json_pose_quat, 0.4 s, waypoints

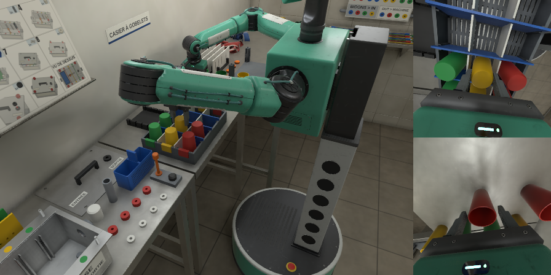R 603 -172 938, 1 -21 -98, 100 5 0, 74. L 477 198 949, 0 -1 -100, -100 -5 0, 48. Base. Camera -105 993 1618, 40 -68 -61, -88 -48 -4
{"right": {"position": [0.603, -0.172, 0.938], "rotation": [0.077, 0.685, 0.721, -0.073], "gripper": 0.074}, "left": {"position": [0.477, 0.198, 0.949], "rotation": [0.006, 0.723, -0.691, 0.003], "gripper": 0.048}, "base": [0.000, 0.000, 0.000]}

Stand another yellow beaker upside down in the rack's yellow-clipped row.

{"right": {"position": [0.603, -0.172, 0.939], "rotation": [0.074, 0.684, 0.722, -0.074]}, "left": {"position": [0.477, 0.198, 0.941], "rotation": [0.005, 0.723, -0.690, -0.004], "gripper": 0.040}}
